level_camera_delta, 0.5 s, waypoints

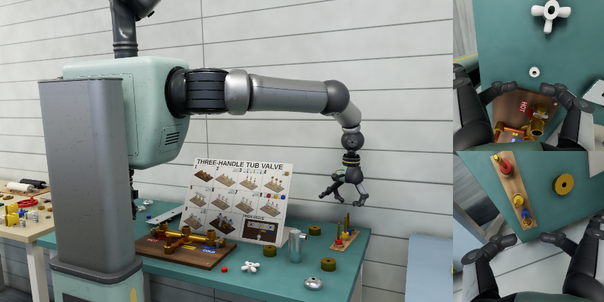R 422 425 1283, -3 100 5, -65 -6 76, 34, tips 0 -27 129, 23 100 131, 0 25 130, -23 103 129. L -392 485 1315, -3 100 -9, 32 9 94, 33, tips 0 27 129, 23 -101 130, 0 -24 131, -23 -101 130. Base. Camera 545, -1 17 99, 100 4 0

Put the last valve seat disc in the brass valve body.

R500500500500500500499t500499500i500502498m500500500r500500500 L504499505500501500501t500500500i500498498m500500500r500498498 B500500500
